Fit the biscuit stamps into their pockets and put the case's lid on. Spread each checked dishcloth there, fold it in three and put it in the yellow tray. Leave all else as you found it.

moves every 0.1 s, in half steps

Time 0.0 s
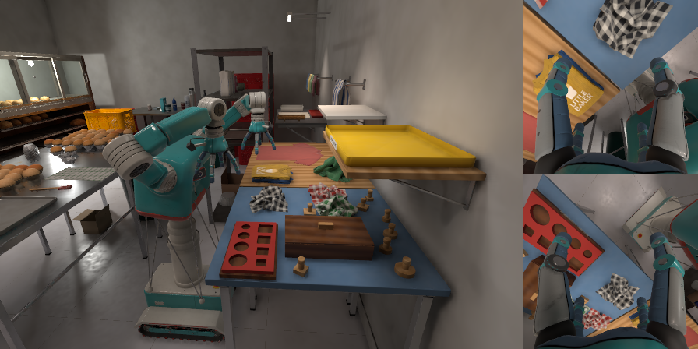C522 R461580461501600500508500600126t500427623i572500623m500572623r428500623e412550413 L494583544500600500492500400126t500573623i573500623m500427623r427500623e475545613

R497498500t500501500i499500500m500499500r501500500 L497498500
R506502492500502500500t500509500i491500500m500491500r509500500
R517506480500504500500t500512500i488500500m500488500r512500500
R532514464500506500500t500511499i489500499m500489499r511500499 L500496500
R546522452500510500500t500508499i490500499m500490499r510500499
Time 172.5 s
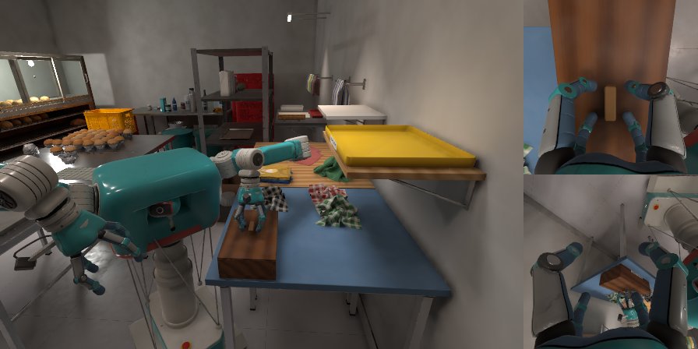C522 R426586352537591520505476597100t500443623i556500623m500556623r444500623e339551364 L490614428500596471424481437059t500534623i534500623m500462622r465500622e534573500

Lm500500502
Lm500501502r494500503
hold
L499502502m500502501
L499496502502500501500m500503501r495500502
L499480504502498501500m500503500
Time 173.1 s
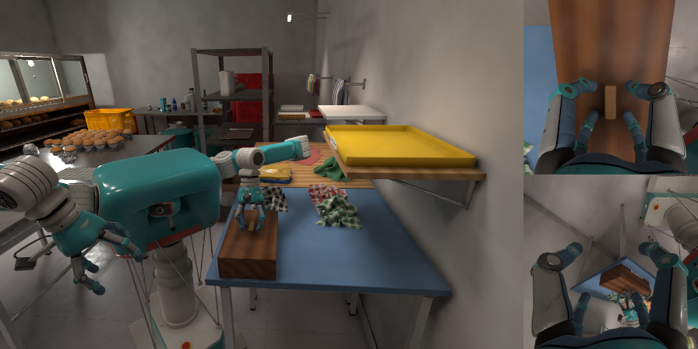C522 R426586352537591520505476597100t500443623i556500623m500556623r444500623e339551364 L490613429500596472424482437057t500534623i534500623m500464624r463500625e534572500

L499456504500496500500m500503499
L496438505498490499500r503500499
L495434506498482499500r505500498
L497434508500478500500
L496436509500476500500r503500499
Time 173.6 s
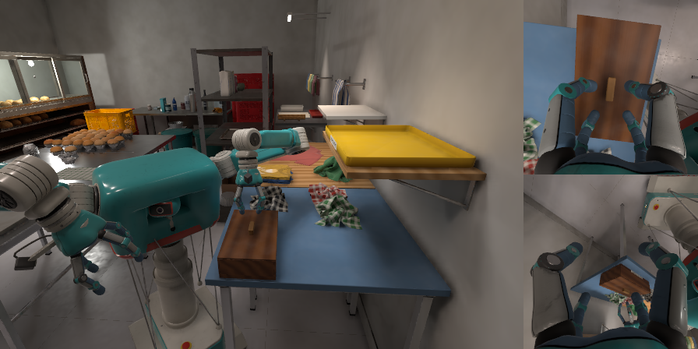C522 R426586352537591520505476597100t500443623i556500623m500556623r444500623e339551364 L490598430504596472434481427054t500534623i534500623m500467623r465500623e531565500

L496440509500476500500
L495452506500482500500
L496468505500488500500
hold
hold
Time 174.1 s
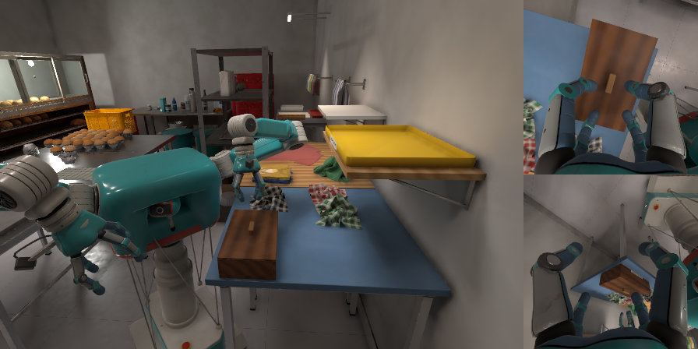C522 R426586352537591520505476597100t500443623i556500623m500556623r444500623e339551364 L489589431507596473444481419054t500534623i534500623m500467623r466500623e529559499

hold
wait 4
B500500502
L499498502 B500500508
B501500518
B502500528
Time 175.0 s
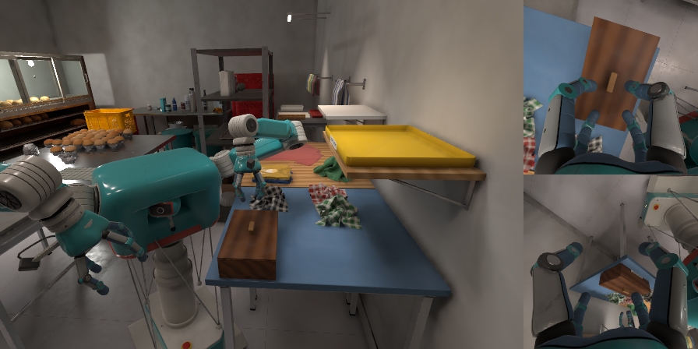C522 R429586352537591521503476597100t500443623i556500623m500556623r444500623e342551363 L490589433508596473445481418054t500534623i534500623m500467623r466500623e528560502

R500496503 L500498503 B502501537
R502498501 B503503544
R502498501 B503504551
L502498501 B504506557
B504508562
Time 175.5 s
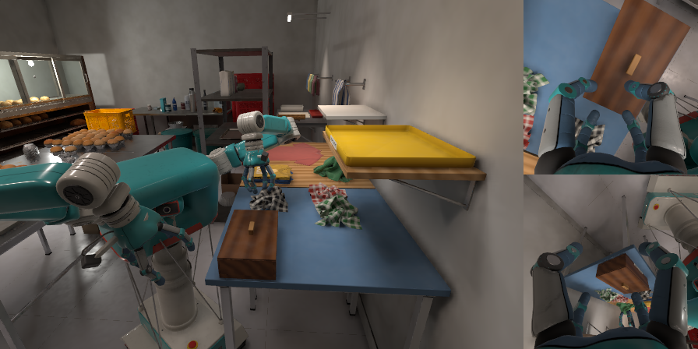C522 R453586358532591528485476596100t500443623i556500623m500556623r444500623e366551352 L498589449513596475461481410054t500534623i534500623m500467623r466500623e523560524

R502498501 B505510564
B504513565
R502498501 B504515567
B504518568
L502498501 B504521569
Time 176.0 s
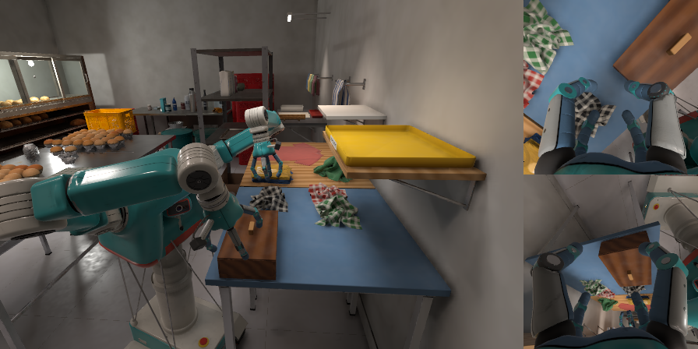C522 R489586376523591536458476587100t500443623i556500623m500556623r444500623e407551345 L505589476520596480489481402054t500534623i534500623m500467623r466500623e507560555

B504524563
B503527559
B503530552
B502533548
B501536542
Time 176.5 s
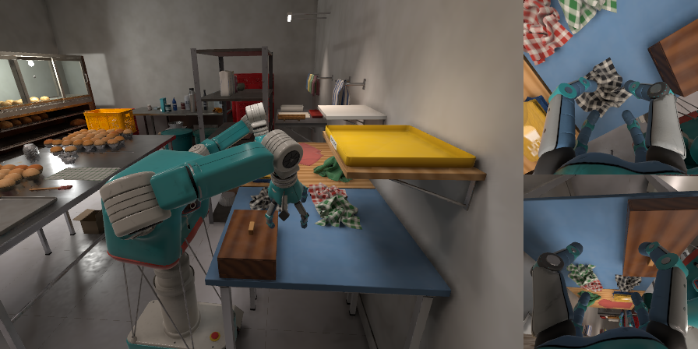C522 R519586403511591541434476571100t500443623i556500623m500556623r444500623e450551349 L506589503525596486518481403054t500534623i534500623m500467623r466500623e485560579

B501538536
B501541528
B500543521
B500545518
B500545524
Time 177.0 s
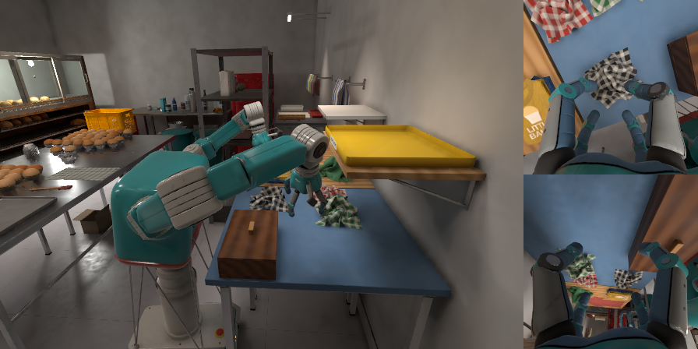C522 R530586417506591542426476562100t500443623i556500623m500556623r444500623e468551355 L503589514526596490531481407054t500534623i534500623m500467623r466500623e472560587

B501545521
R498498499 B502546516
hold
hold
hold
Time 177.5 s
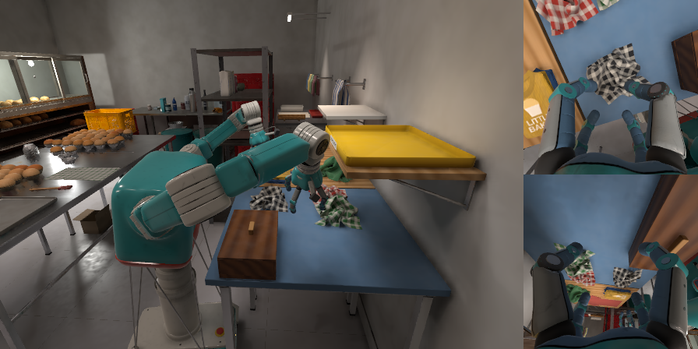C522 R531586421505591542424476560100t500443623i556500623m500556623r444500623e471551356 L501589517527596490534481408054t500534623i534500623m500467623r466500623e468560589

hold
hold
hold
hold
hold
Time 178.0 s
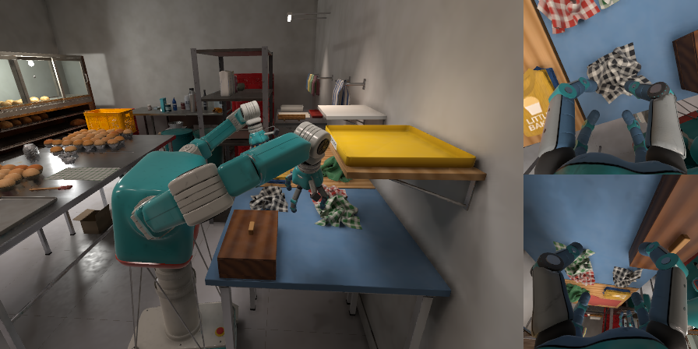C522 R531586422504591542423476559100t500443623i556500623m500556623r444500623e472551357 L501589518527596491535481408054t500534623i534500623m500467623r466500623e467560589

R490502517494498501500t500507500i496500500m500495500r504500500 L496504502500496503500t500497500i495500500m500504500r504500500 B500500500
R478504536490498500500t500515500i488500500m500488500r512500500 L492510504502490507500t500496500i494500500m500505500r505500500
R460508563483494500500t500513500i488500500m500487500r512500500 L484512511501484508500t500496500i494500500m500505500r505500500
R458512561480498500500t500507500i488500500m500488500r512500500 L492522501502484514500t500496500m500504500r504500500
R456518565476498502500i488500500m500488500r512500500 L493526500502482517500i495500499m500505499r505500499
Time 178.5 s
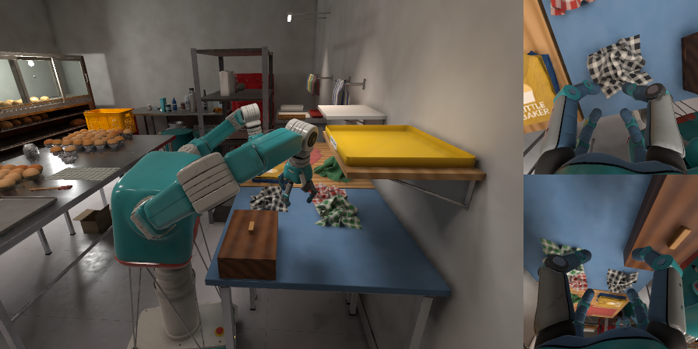C522 R525589433502595532421482559073t500457623i545500623m500544623r455500623e474547363 L499593520520598494545486412044t500529623i528500623m500472623r471500623e467560589

R448510579474494501500t500502500i488500500m500488500r512500500 L481522508501480516500t500490497i485500494m500515495r515500495
R453512585477492500500t500507500i488500500m500488500r512500500e521466581 L479524514502478514500t500498500i496500499m500504499r504500499
R458518586477492500500t500512500i489500500m500490500r511500500 L484528515504476515500t500501501i504500501m500496501r497500501
R458516581477494500500t500512500i495500500m500495500r505500500 L486526512504478515500
R455516579477494500500t500503500m500499500 L483524510502478514500
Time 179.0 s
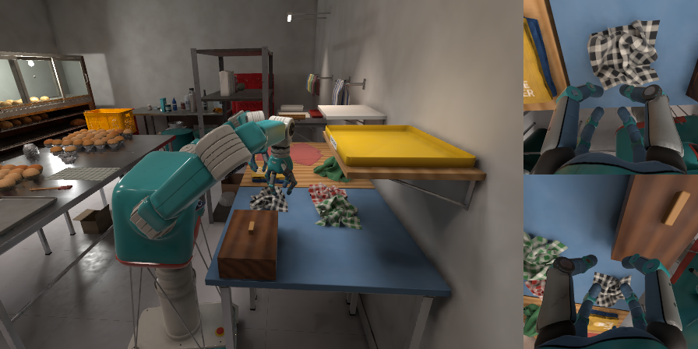C522 R513593454501600509418495557047t500468623i529500623m500529623r471500623e480538385 L495601522506600499563495423038t500526623i524500622m500475622r475500622e469563590

R456526575483492502500t500508498i486500496m500486496r514500496 L484528508502480511500m500498501
R458538569490492500500t500504500i498500500m500498500r502500500 L486532509500482507500
R460548563496492499500t500508498i490500497m500491497r509500497 L485534506500482503500
R460552560500492500500t500500501i505500502m500505502r495500502 L484534508500484500500
R462554557500492500500i504500501r496500501 L485534506500484500500
